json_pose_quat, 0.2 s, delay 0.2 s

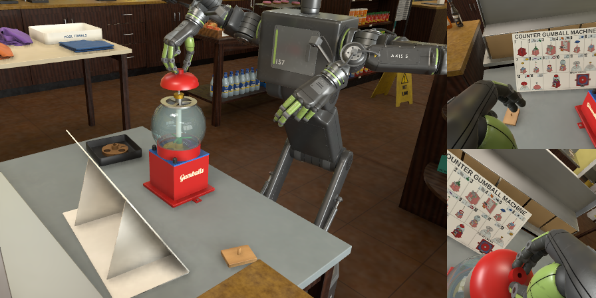R 434 -198 413, -1 1 -100, 94 -34 -1, 15, tips 15 33 123, 23 62 125, 6 63 124, -10 43 56, -22 42 51. L 380 147 341, -1 -51 -86, -100 0 1, 70, tips 15 -5 125, 24 -89 125, 6 -89 125, -10 -41 66, -21 -39 60. Base. Camera 1319 616 722, -73 -53 -43, -60 80 5
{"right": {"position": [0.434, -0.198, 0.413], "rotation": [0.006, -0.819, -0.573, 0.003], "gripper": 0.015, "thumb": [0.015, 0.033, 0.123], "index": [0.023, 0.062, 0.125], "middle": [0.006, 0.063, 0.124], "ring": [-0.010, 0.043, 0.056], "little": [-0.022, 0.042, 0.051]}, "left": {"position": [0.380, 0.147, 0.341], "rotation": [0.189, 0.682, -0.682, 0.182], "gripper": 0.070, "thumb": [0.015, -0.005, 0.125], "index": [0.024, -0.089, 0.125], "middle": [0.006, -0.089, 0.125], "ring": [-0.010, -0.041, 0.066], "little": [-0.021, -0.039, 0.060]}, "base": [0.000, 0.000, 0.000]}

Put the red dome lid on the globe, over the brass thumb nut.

{"right": {"position": [0.434, -0.198, 0.396], "rotation": [0.008, -0.820, -0.573, 0.002], "gripper": 0.001, "thumb": [0.019, 0.062, 0.110], "index": [0.021, 0.046, 0.119], "middle": [0.005, 0.050, 0.118], "little": [-0.021, 0.041, 0.052]}, "left": {"position": [0.380, 0.146, 0.341], "rotation": [0.188, 0.682, -0.682, 0.183], "gripper": 0.069, "index": [0.023, -0.088, 0.125], "middle": [0.006, -0.090, 0.125], "little": [-0.022, -0.039, 0.060]}}
